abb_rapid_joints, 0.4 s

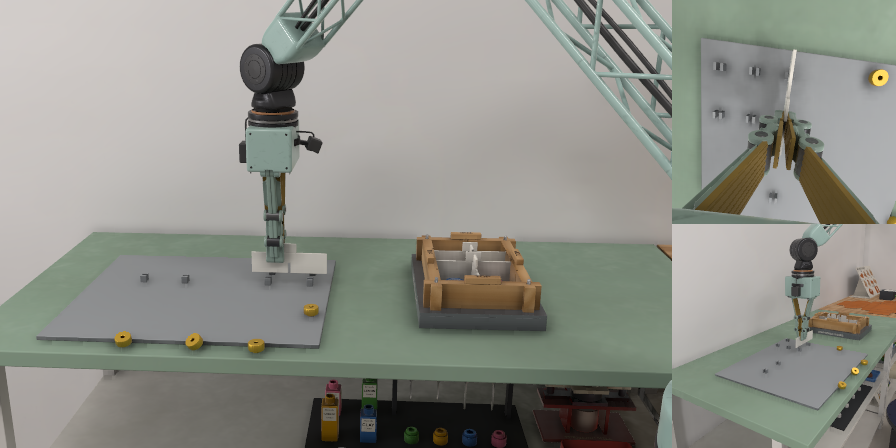R joints -1 40 93 0 47 -35, 857 15 77, 1 -1 -100, -59 80 -1, 3. Torso joints 22. Base. Camera -93 950 530, 62 -73 -29, -76 -65 0
MoveAbsJ [-1.2,39.5,93.3,-0.5,46.5,-35.0], vmax, fine, tool0;
g_MoveTo 2.9;
Set_torso [21.8];
Set_base [0.0,0.0,0.0];

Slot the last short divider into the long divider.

MoveAbsJ [-0.1,34.0,95.2,-0.4,50.5,-36.1], vmax, fine, tool0;
g_MoveTo 0.0;
Set_base [0.1,0.0,0.0];
